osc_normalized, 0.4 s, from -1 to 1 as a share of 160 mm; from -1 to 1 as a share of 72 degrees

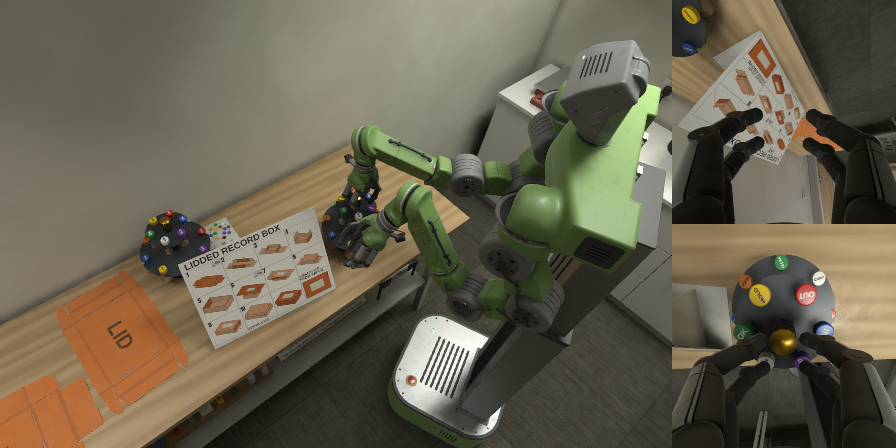R 519 -12 227, 0 0 -100, -42 -91 0, 34, tips 18 -25 146, 18 25 147, -18 25 146, -18 -25 147. L 438 238 310, 47 30 -83, -55 84 0, 46, tips 19 31 147, 18 -31 146, -18 -31 147, -18 31 146. Base. Camera 174 880 1324, 27 -55 -79, -88 -48 4

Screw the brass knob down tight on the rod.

[0.015, 0.018, 0.006, 0.000, 0.000, -0.166, 0.86, 0.000, 0.080, -0.031, 0.000, -0.120, -0.049, 0.000, -0.112, -0.043, 0.000, 0.117, -0.049, 0.000, 0.000, 0.000, 0.000, 0.000, 0.000, 0.27, 0.000, 0.000, 0.000, 0.000, 0.000, 0.000, 0.000, 0.000, 0.000, 0.000, 0.000, 0.000, 0.000, 0.000, 0.000]
